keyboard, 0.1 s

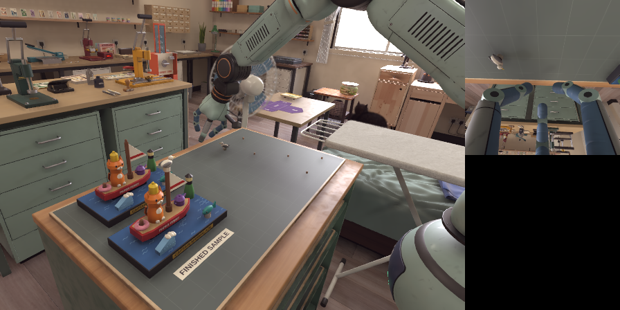R -74 332 830, -33 90 30, -88 -18 -43, 38, tips 0 -27 146, 23 14 147, -23 13 147. Base. Camera 433, 3 44 90, 100 -6 0

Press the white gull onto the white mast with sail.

> d10 f3 w9 i1 q8 l3 x1
